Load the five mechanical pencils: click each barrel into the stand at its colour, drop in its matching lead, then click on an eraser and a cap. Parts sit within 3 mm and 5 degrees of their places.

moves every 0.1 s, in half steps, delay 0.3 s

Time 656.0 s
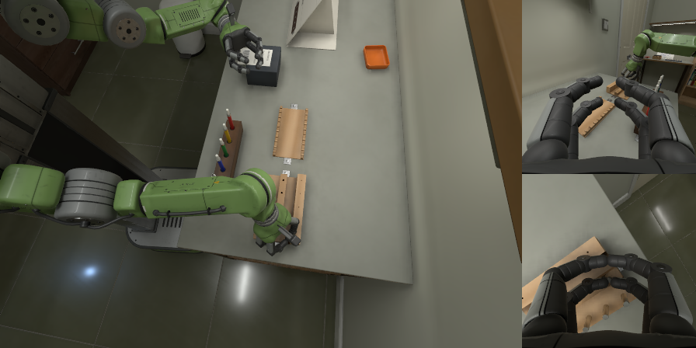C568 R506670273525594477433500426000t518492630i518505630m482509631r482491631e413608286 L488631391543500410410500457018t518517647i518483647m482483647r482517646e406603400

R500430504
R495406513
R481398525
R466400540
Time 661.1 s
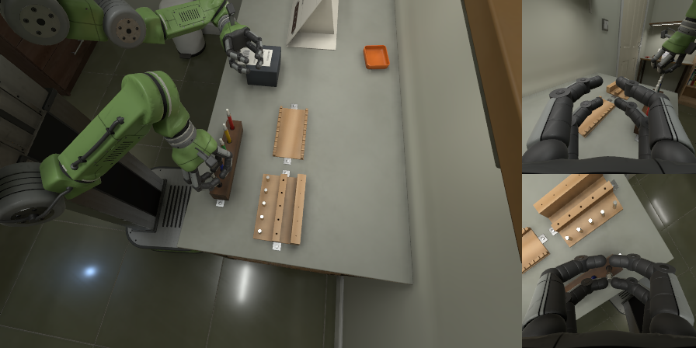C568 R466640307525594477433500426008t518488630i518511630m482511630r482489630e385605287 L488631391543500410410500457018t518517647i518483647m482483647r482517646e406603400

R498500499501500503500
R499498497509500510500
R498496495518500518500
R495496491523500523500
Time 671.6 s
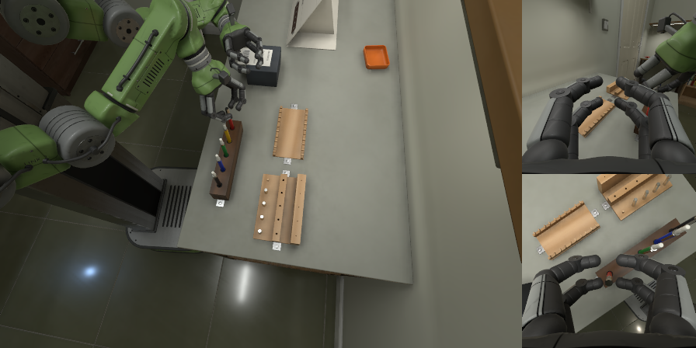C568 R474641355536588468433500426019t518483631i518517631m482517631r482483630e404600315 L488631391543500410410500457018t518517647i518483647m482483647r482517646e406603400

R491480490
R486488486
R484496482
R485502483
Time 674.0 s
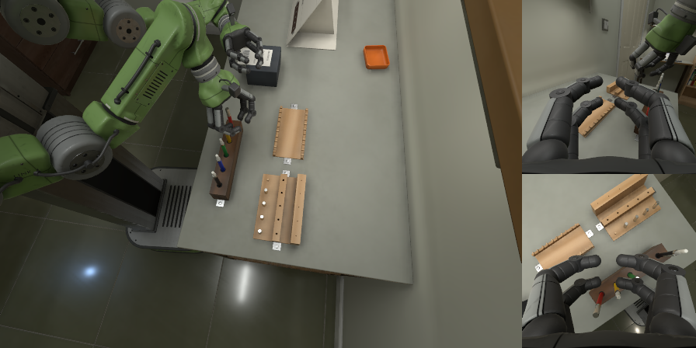C568 R483636335535588467433500426019t518483631i518517631m482517631r482482632e405601307 L488631391543500410410499457018t518517647i518483647m482483647r482517646e406603400

R536560413
R535570421
R532576433
R525578450
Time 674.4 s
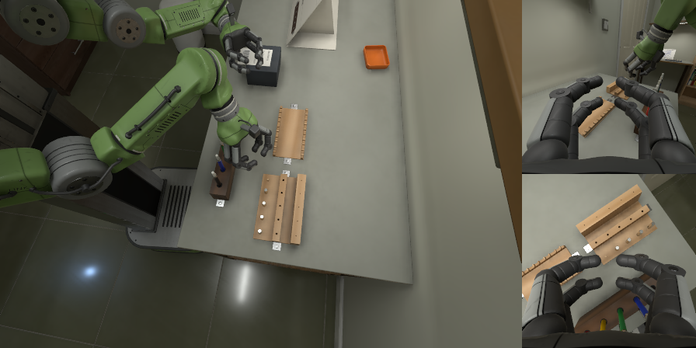C568 R492646316535588467433499426019t518483631i518517631m482517631r482483631e405606299 L488630391543500410410500457018t518517647i518483647m482483647r482517646e406603400

R518576466
R512568481
R508554490
R503540497
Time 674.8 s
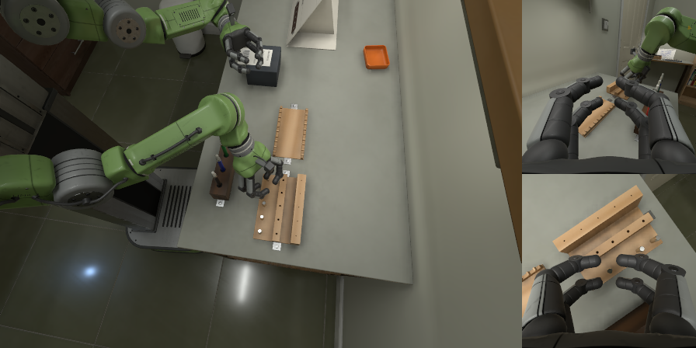C568 R498662305535588467433499426019t518483631i518517631m482517631r482483631e405610296 L488631391543500410410500457018t518517647i518483647m482483647r482517646e406603400

R498524499
R497510501
R497502501
hold
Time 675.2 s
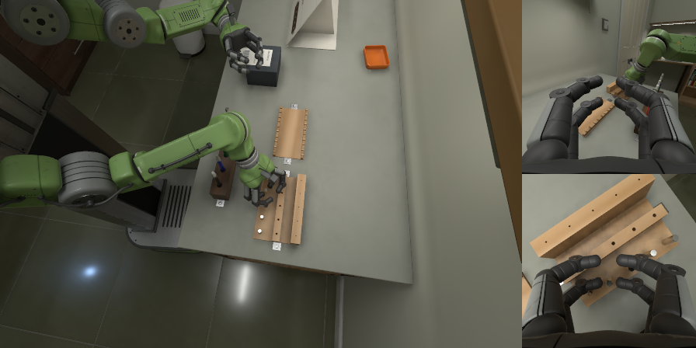C568 R499671304535587467433499426019t518483631i518517631m482517631r482483631e406611296 L488631391543500410410500457018t518517647i518483647m482483647r482517646e406603400

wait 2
Rt500504500i500495500m500495500r500505500
hold
Rt500504500i500495500m500495500r500505500
Rt500504500i500495500m500495500r500506500
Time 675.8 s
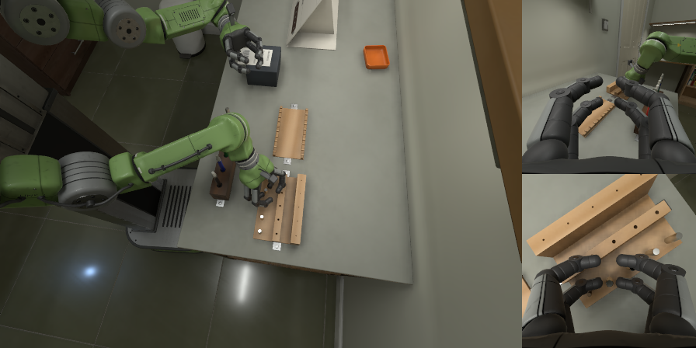C568 R499671305536587467433500426017t518484631i518517631m482516631r482483631e406612296 L488631391543500410410500457018t518517647i518483647m482483647r482517646e406603400

Ri500495500m500495500r500506500
Rt500503500i500495500m500500499r500500499
Rt500504500i500495500m500500499
Rt500504500i500495500
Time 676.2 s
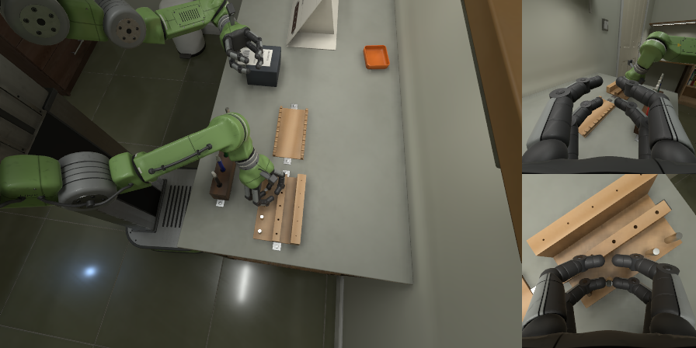C568 R499671305536587467433500426005t518489631i518510631m482512632r482489632e406612296 L488631391543500410410500457018t518517647i518483647m482483647r482517646e406603400

Rt500504500
Rt500500499i500499499m500499499r500502499
Rt500501498i500497497m500496498r500504498
hold
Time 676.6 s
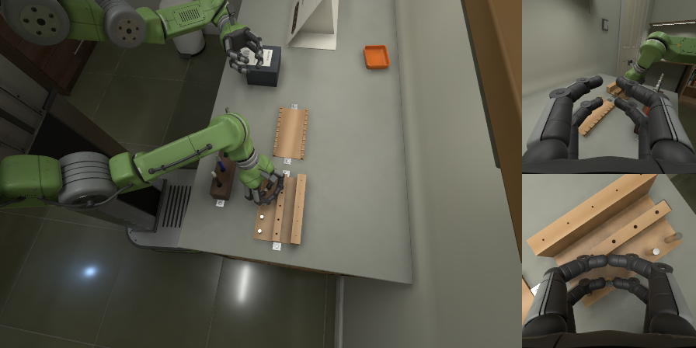C568 R499671305536587467433500426000t518493631i518506631m482513631r482487631e406612296 L488631391543500410410500457018t518517647i518483647m482483647r482517646e406603400

R499492497i500496498
R499478497i500497499r500504499
R500454500
R503428503
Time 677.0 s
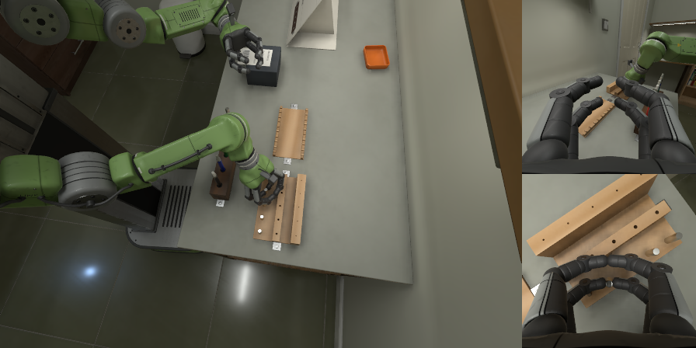C568 R499671305536587467433500426000t518492630i518505630m482512630r482488630e406612296 L488631391543500410410500457018t518517647i518483647m482483647r482517646e406603400

R499410513
R494400526
R485400541
R475408555
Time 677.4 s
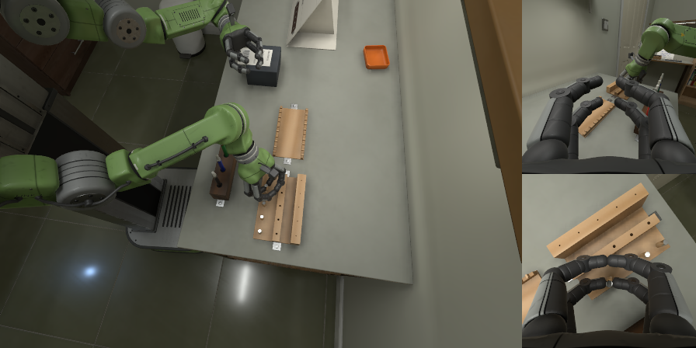C568 R500658306536587467433500426000t518492630i518505630m482512630r482488631e406609296 L488631391543500410410500457018t518517647i518483647m482483647r482517646e406603400

R461420568
R453432576
R447446582
R439462585
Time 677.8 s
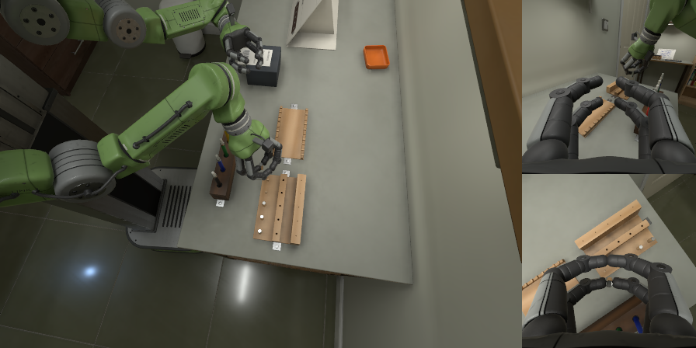C568 R495639316537587467433500426000t518492630i518505630m482512630r482488631e407604300 L488631391543500410410500457018t518517647i518483647m482483647r482517646e406603400

R434476581
R433490572
R439502559
R445510544
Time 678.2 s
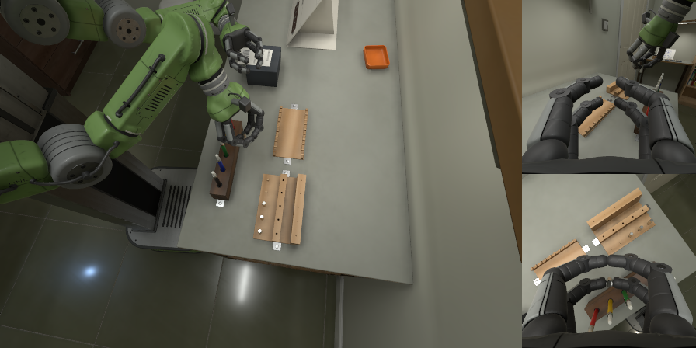C568 R484631333537587467433500426000t518492630i518505630m482512630r482488631e405600306 L488631391543500410410500457018t518517647i518483647m482483647r482517646e406603400

R454516528
R465518516
R477512508
R488506502
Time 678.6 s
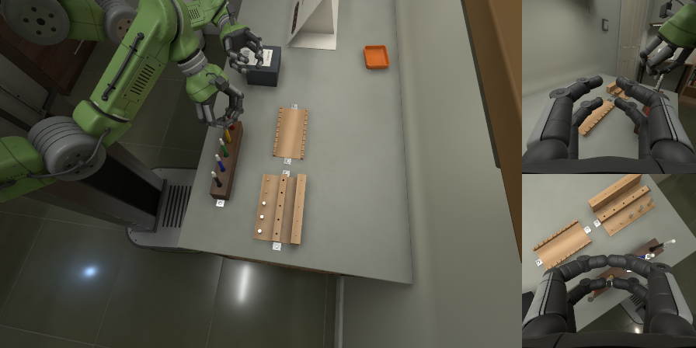C568 R473632343536587467433500426000t518492630i518505630m482512630r482488631e401600308 L488631391543500410410500457018t518517647i518483647m482483647r482517646e406603400

hold
hold
hold
hold
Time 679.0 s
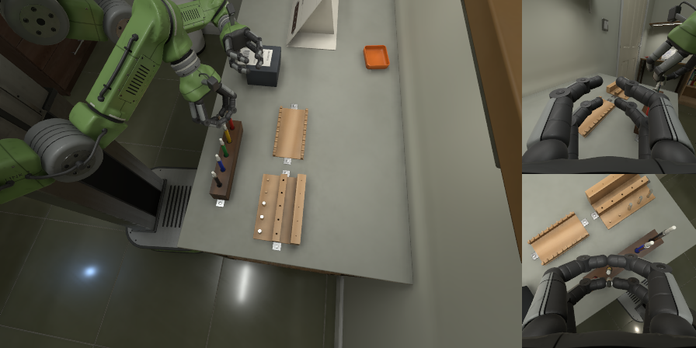C568 R470634345536587467433500426000t518492630i518505630m482512630r482488631e400601308 L488631391543500410410500457018t518517647i518483647m482483647r482517646e406603400

R504500495
R509502493
R510502491
R508502492
R504506495
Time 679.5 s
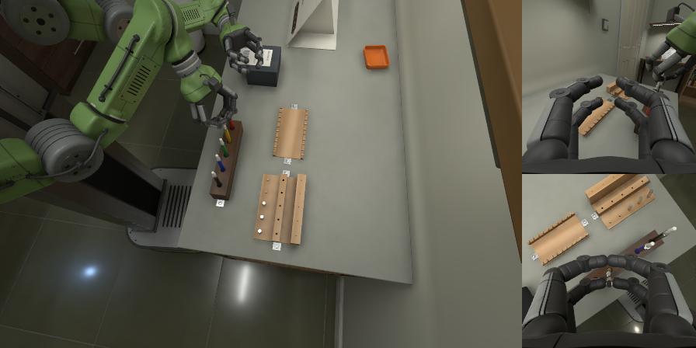C568 R471635344536587467433500426000t518492630i518505630m482512630r482488631e400601308 L488631391543500410410500457018t518517647i518483647m482483647r482517646e406603400

R502510496
R497514497
R496516498
R496516498
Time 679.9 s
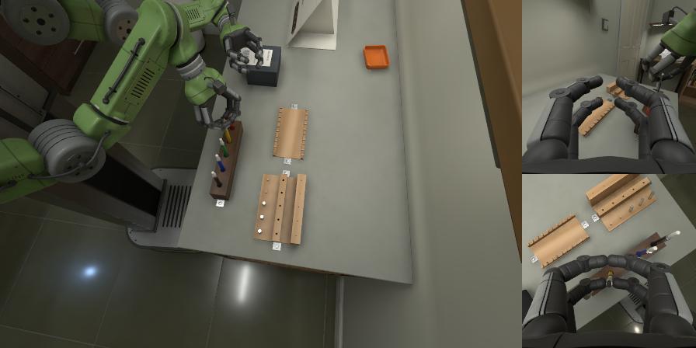C568 R473636343536587467433500426000t518492630i518505630m482512630r482488631e401601308 L488631391543500410410500457018t518517647i518483647m482483647r482517646e406603400

R497514497
R496510494
R496508494
Rt500501499
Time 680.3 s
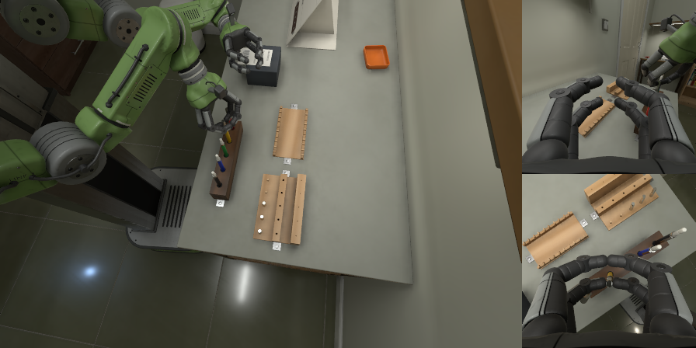C568 R472639343536587467433500426000t518492630i518505630m482512630r482488631e400603307 L488631391543500410410500457018t518517647i518483647m482483647r482517646e406603400

hold
hold
Rt500500499i500499499r500503499
Rt500496500i500505500m500500499r500499499
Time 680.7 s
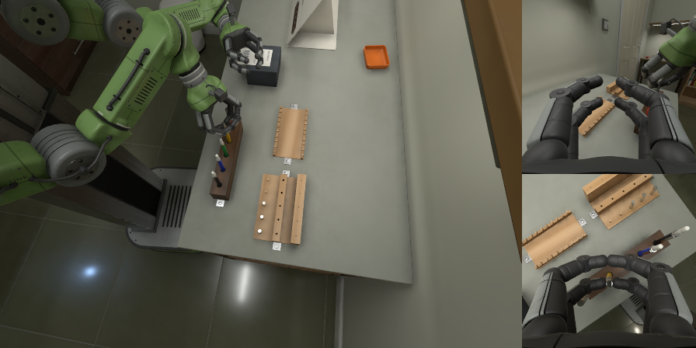C568 R472640343536587467433500426000t518492630i518505630m482512630r482488631e400604307 L488631391543500410410500457018t518517647i518483647m482483647r482517646e406603400

Rt500492501i500511500m500504500r500496500
Rt500492501i500512501m500505501r500495500
Rm500505500
Rt500498500i500504500m500503500
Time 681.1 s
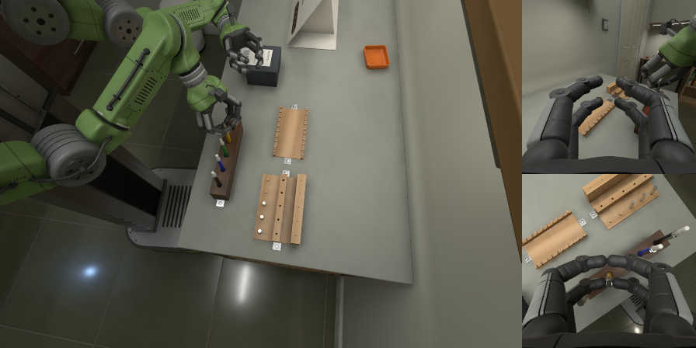C568 R472640343536587467433500426005t518488630i518509630m482513630r482487631e400604307 L488631391543500410410500457018t518517647i518483647m482483647r482517646e406603400

Rm500501500
hold
R498492499
R498482499
R495478496
